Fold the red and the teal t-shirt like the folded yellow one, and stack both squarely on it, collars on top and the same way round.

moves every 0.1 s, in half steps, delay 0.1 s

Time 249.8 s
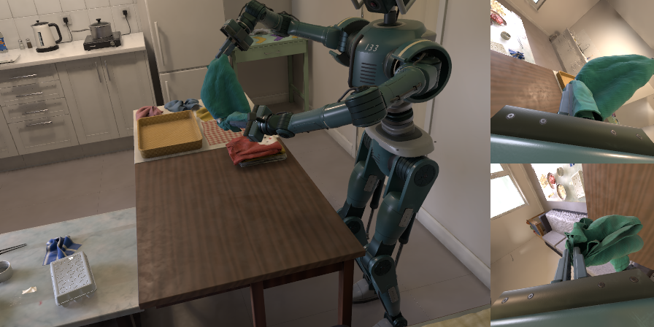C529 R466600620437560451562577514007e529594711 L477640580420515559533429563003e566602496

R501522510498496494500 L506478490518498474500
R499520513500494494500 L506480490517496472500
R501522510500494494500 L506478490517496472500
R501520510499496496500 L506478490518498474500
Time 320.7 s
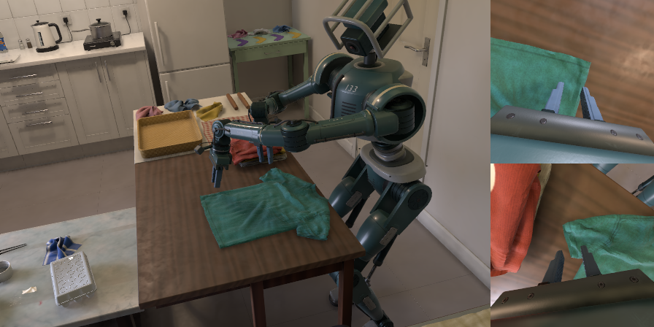C529 R502706625505600496580494441033e517673696 L455706588478597489470504595033e526644548

R504506501 L495506505
R507512502e502494508 L491514513499502498500
R509518502500502500500e501490510 L488520518499504498500
R509522502501504502500e500492508 L486524518499504498500
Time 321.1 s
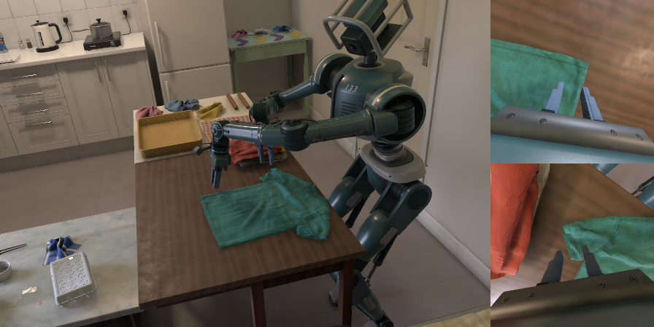C529 R503708625505600496580494440036e517672698 L453709590479597489471504596033e526645554

R508528500 L487526514498504499500
R506530500500502500503 L491528511498504499500
R506532500 L493530506
R504530499 L495530504
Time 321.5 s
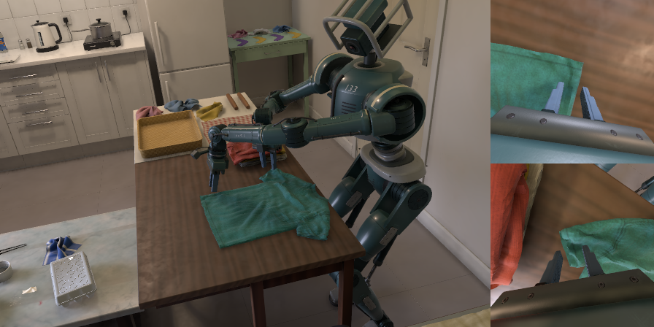C529 R504715625504600496579495439039e518673699 L451714592480597489474506596033e528649565

R504528499 L496526501
R502522499 L498520501
R502512499
L500504500
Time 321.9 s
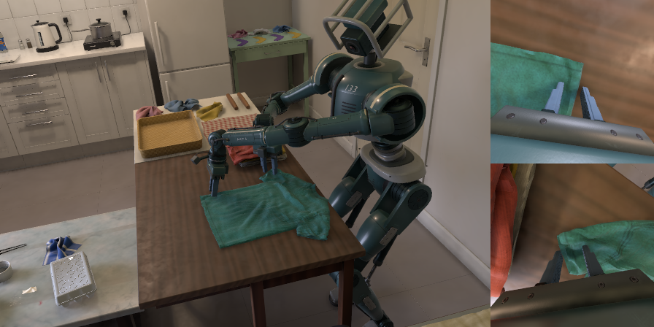C529 R505719625504600496579495439039e519675699 L450719593480597489474505596033e530651570

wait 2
R500502500 L500502500
R500504500 L502504499
R500506500 L502506499
R500506500 L501508498
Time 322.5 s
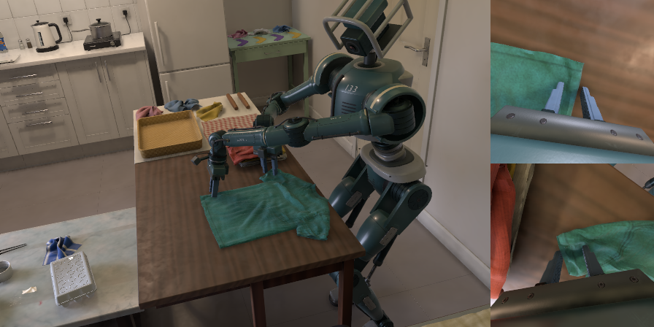C529 R505720625504600496579495439039e520675699 L451719592480597489474505596033e530651570

R500506500 L500508500
R500506500500500500497 L500506500
R500504500500500500496 L502506501
hold
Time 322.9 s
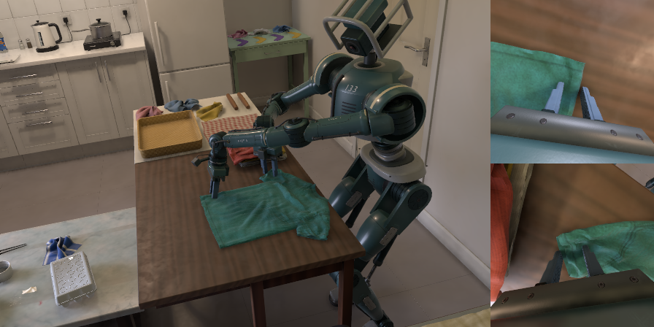C529 R505721625504600497579495439035e520675699 L451720592479597489473505596033e530652570

R500504500500500500503
hold
hold
hold
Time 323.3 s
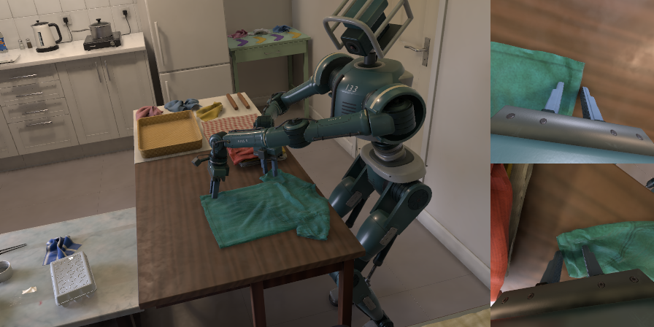C529 R505721625503600497579495439038e520675699 L451720592479597489473505596033e530652570

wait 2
R500504500499500498492 L502508499500500500496
R501504498 L501508498
R505504496500500500490 L502506493499500498493
R507504496 L504506491
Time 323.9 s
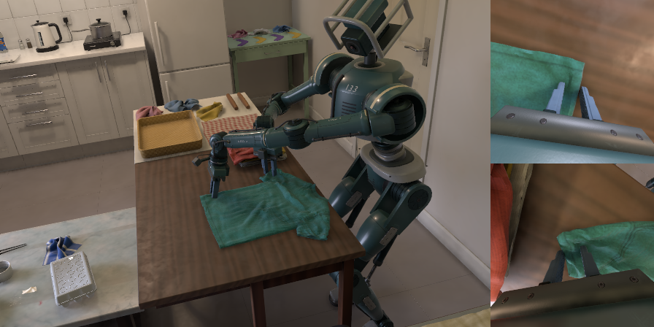C529 R505721625504600496579495439026e520675699 L451720592479597489473505596025e529652568

R505506496499500498494 L502508493501500498493
R505506496 L502506493
R505506495500500500495 L503508495500500500496
R507506494
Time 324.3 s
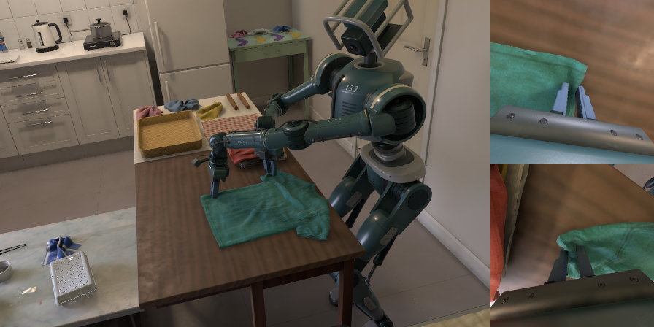C529 R506721624504600496579495439016e520676698 L451720591480597489473506596014e529652565

R507504494499500498494 L503508495500500500496
R507504496 L502506493
R505506496502500499497 L502508493502500499497
R505506496
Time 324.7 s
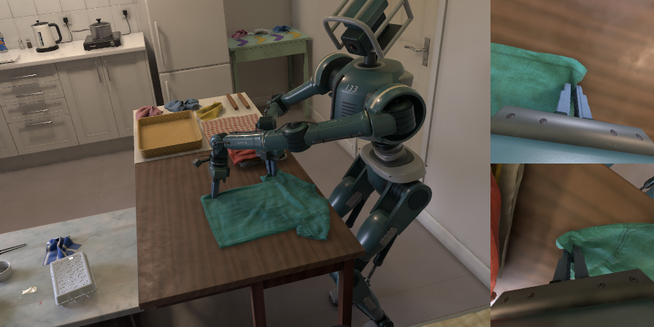C529 R507721623504600497579495439005e520676697 L451720589479597489474506596005e528652562

R505506496 L501508496
R504504499499500498500
R502506499 L501506498
L501506498499500498490
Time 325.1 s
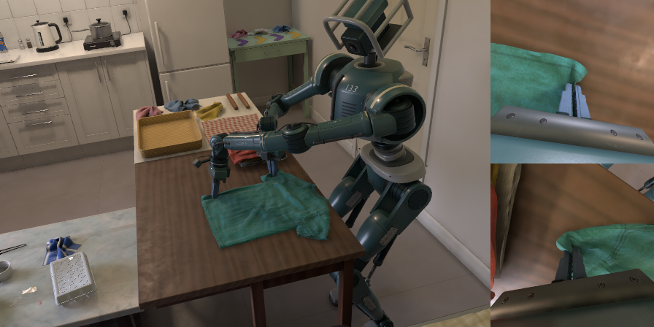C529 R508721622504600497579495439005e519676697 L452720589479597489474505596005e528652561

hold
R500504500 L499508498
hold
R500506500
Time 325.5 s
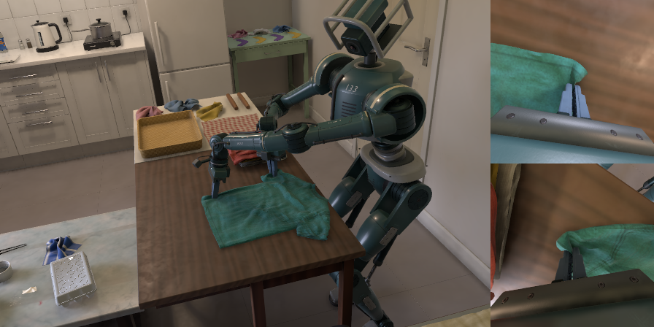C529 R508721622504600497579495439005e519676697 L452720589480597489474505596004e528652562

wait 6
L500506500
hold
L499508498
hold
R500504500
hold
R500506500
L499506498
hold
hold
L500508500
hold
hold
hold
hold
hold
L499506498
hold
hold
L500508500
R500504500
hold
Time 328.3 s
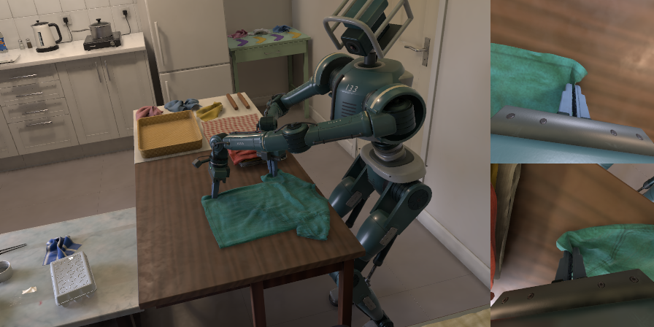C529 R508721622504600497579495439005e519676697 L452720589480597489474506596004e528652562

R500506500
hold
hold
hold
hold
hold
L499506498
hold
L500508500
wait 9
R501496498501504502500 L499502498502500501500
R501486496501506504500 L501498498504500501500
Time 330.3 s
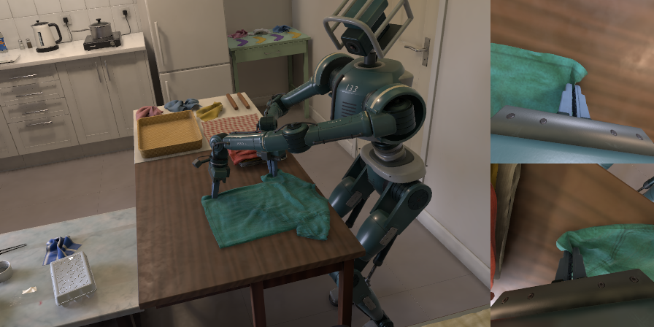C529 R508721622504600497579495439004e519677697 L452720589480597489474506596004e528652561

R500476492501510504500 L501494496506500500500
R502472491502510506500 L501490496507498502500
R503470489502512506500e484484488 L501488496507498502500
R505470486502512506500e476474488 L501488496507500502500
